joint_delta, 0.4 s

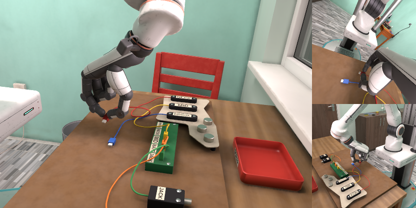R joints -1 22 106 -135 -104 47, 451 36 817, 3 1 -100, -95 31 -2, 0, tips 24 50 156, 26 79 158, 9 64 89, -14 61 80, -31 59 73. Torso joints 397. Base. Camera 645 -515 1106, -12 91 -40, 99 15 6

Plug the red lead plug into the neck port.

R415535485412458602501t501506497i501495497m500499504r500499502l501499502 B500500500
